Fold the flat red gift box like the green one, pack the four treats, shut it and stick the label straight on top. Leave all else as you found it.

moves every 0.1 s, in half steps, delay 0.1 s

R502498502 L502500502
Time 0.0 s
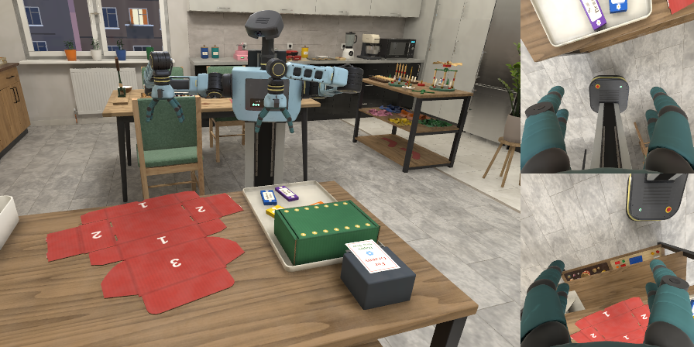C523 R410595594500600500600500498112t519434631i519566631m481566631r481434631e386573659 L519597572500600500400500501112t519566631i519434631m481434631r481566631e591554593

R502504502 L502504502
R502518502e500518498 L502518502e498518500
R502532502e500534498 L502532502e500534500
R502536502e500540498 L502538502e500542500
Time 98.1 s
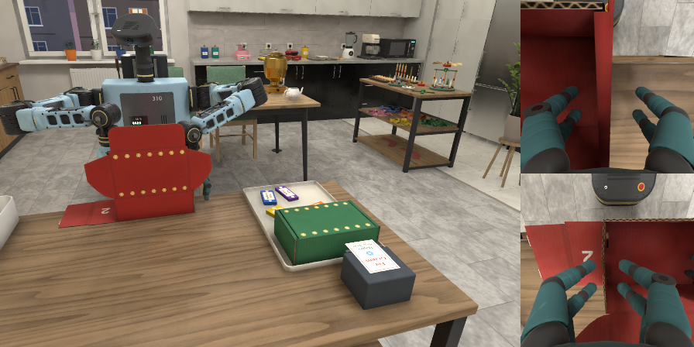C523 R391624501500600500597500526030t518477631i519523631m481523631r481477631e317576518 L447640513500600500596500526076t519546631i519454631m481454631r481546631e497563567

Rt500494502i500506502m500507502r500494502
Rt500480504i500520504m500521504r500480504
Rt500469502i500534502m500534502r500466502
Rt500464498i500537498m500537498r500463498
Rr500473496
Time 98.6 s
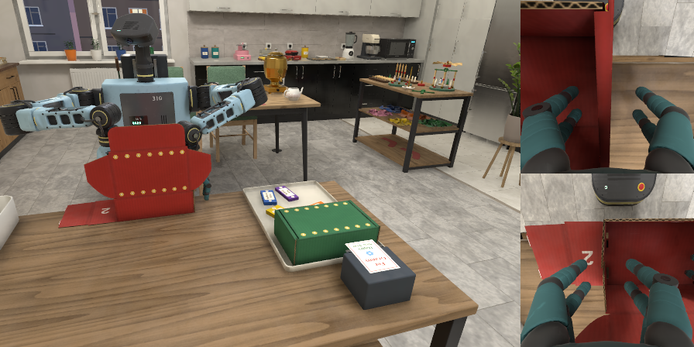C523 R391624501500600500597500526064t518459635i519539635m481539635r481461635e317576518 L447640513500600500596500526076t519546631i519454631m481454631r481546631e497563567

Ri500515497
hold
hold
R451490505505500478500t500505500i500494500m500494500r500506500 L494500503501500496500e489492492
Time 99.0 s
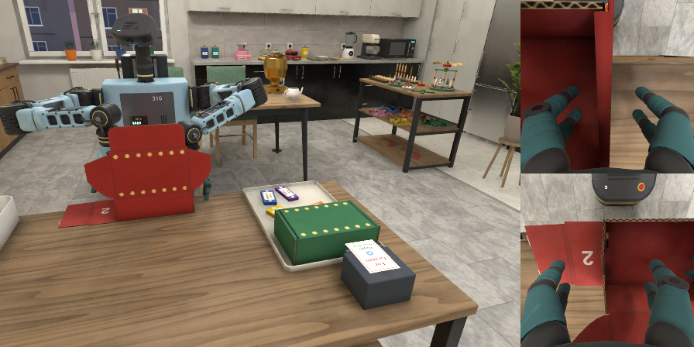C523 R391624501500600500597500526112t518435631i519565631m481565631r481435631e317576518 L447640513500600500596500526076t519546631i519454631m481454631r481546631e497563567

R404486507512500459500t500511500i500488500m500488500r500512500 L485500506501500494500
R365490509514502445500t500511500m500488500r500512500e320520604 L479500507501500492500
R357504512514506443500t500511500i500490500m500489500r500511500 L479502507501500494500
R361522515513508447500t500505500i500497500m500498500r500501500 L487508504501500496500
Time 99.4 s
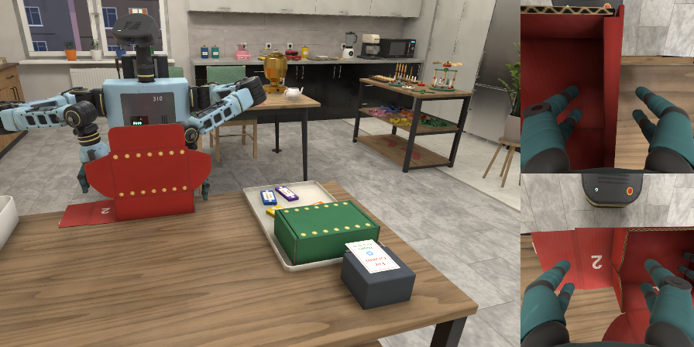C523 R376622502524597505594476525094t518445632i519555632m481554631r481446631e290580533 L445640513503600501596497526076t519546631i519454631m481454631r481546631e494561565

R369540514511510453500t500509501i500486501m500486501r500515501 L495512503501500496500
R375556515508512459500t500503500i500497500m500496500r500504500 L500514502
R379566513507516463500t500503499i500497499 L500514502
R387576514507516465500t500503500i500495500m500495500r500506500 L500514502
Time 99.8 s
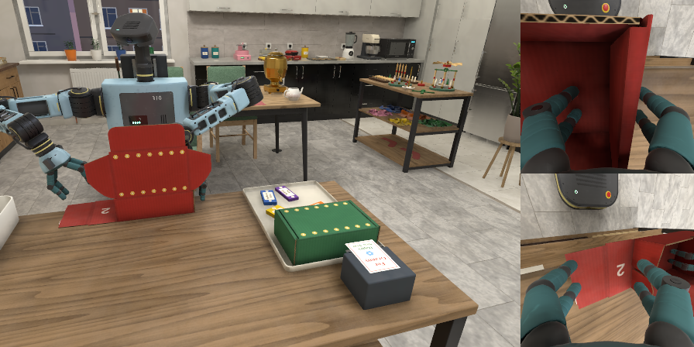C523 R356628504549587509585451518078t518453632i519547632m481546632r481455632e275580553 L444642514505600501596495526076t519546631i519454631m481454631r481546631e493562564

R395588514507514467500t500518499i500472497m500472497r500528497 L500516502
R412602510504512470500t500499500i500500499m500501500r500499500 L502518502m500499500
R430614506504510474500t500495499i500506499m500507499r500492499 L502520502
R459616504503506480500 Lm500498500
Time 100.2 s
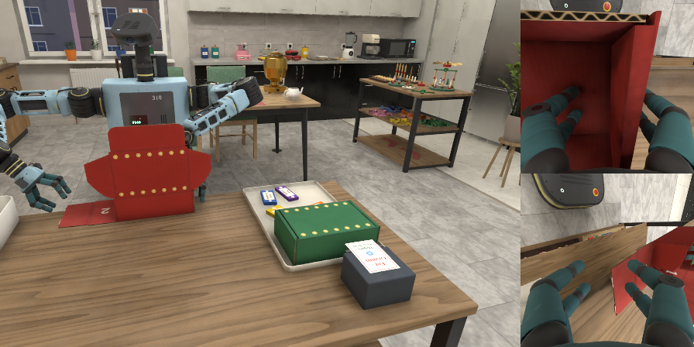C523 R337643506567574507573433508054t518463632i519533631m481532631r481468631e270577567 L444642514504600500596496526075t519546631i519455631m481455631r481546631e493562564

R488612502502502484500
R519594507500500488500t500499500 Li500498501
R545574512499500490500 Lm500497501
R566544519501500492500 Li500497501m500496501
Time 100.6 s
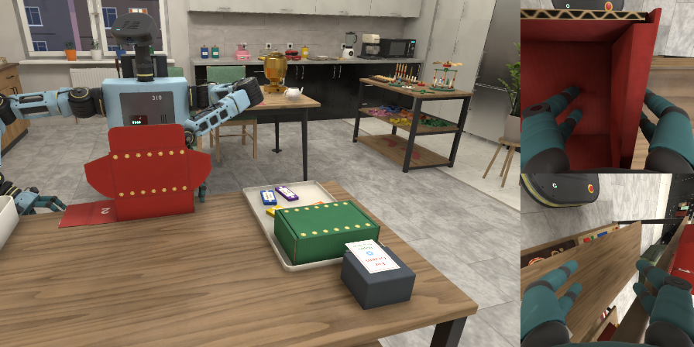C523 R334664507576564507564423506078t518453631i519547631m481546631r481453631e273583559 L444643513502600500596498526074t519546631i519455630m481456631r481546631e494563564

R576512521501500494500
R559458514501500494500
R533408507499498492500 Li500497501m500495501
R520374501495494489500
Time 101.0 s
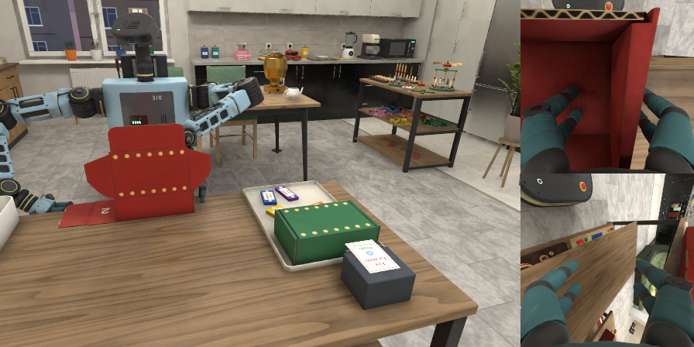C523 R345666510579561507561421505078t518453631i519547631m481547631r481453631e273584558 L444642514502600500597498526075t519546631i519455631m481455631r481546631e494563564

R524368499492486487500 Li500496502
R533380497486474486500
R543396494482466485500 Li500496501m500494500
R554412489480462485500
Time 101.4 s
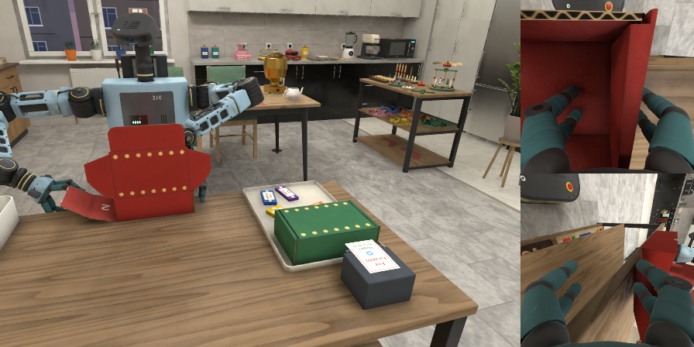C523 R350642510582556511554417516078t518453631i519547631m481546631r481453631e271579563 L444642514502600500596498526075t519546631i519455631m481455632r481546631e494563564

R563422481482464483500
R575438458492478483500m500502500
R584452433504492482500m500503500e540520415
R595460424516504484500e553522408
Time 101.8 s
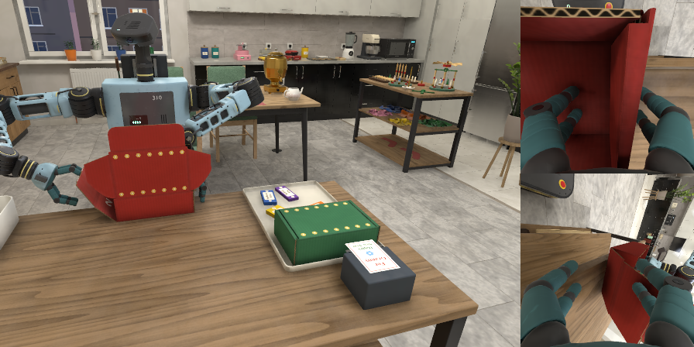C523 R361629505584549522541415532078t518453631i519547631m481545631r481453631e276583552 L444642514502600500596498526075t519546631i519454631m481455631r481546631e494563564

R602462432524510489500m500503500e556516415
R604470464529514494500m500503500e547512436 Li500496500m500494499
R602478496526514500500 Lm500493499
R589496514517512510500
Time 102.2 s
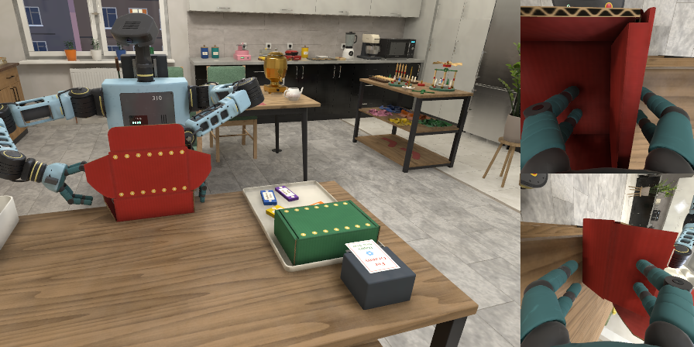C523 R377623495588541525537409520078t518453631i519547631m481547631r481453631e283585541 L444642514502600500597498526075t519546631i519454631m481455631r481546631e494563564

R576508519503508523500 Li500496501
R556516516493504537500
R543514512487500551500 Lm500499500
R533514509484500558500 Lm500504500
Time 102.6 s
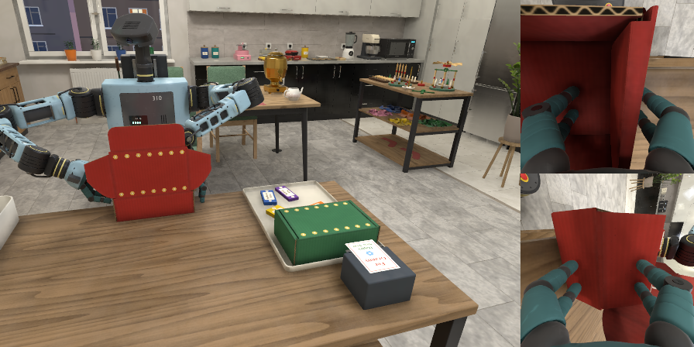C523 R392624498582552522551415513078t518453631i519547631m481548631r481453631e290582534 L444642513502600501597498526074t519546631i519455631m481449631r481546631e494563564

R529516508483500562500e552446457 Li500494501m500505501
R525518506481502564500m500499500e563442454
R522518505482502560500e569442457
R514512502486502542500 Li500494501m500504500
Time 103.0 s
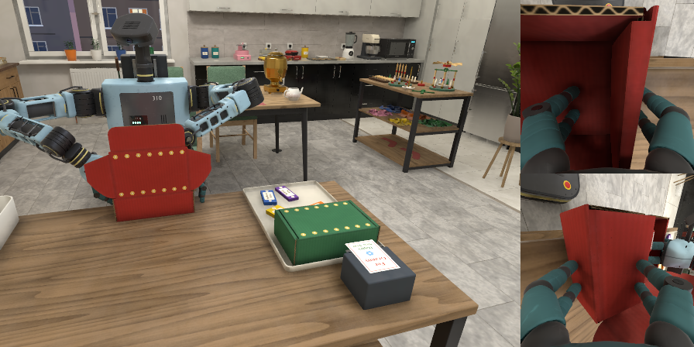C523 R396627499561577517575436520078t518453631i519547631m481549631r481453631e297576528 L444642513502600501597498526075t519546631i519455631m481451631r481546631e494563564

R506506501493500523500m500499500
Ri500500501 Li500494501m500505500
R500502500m500499500 Li500494501
Lm500504501
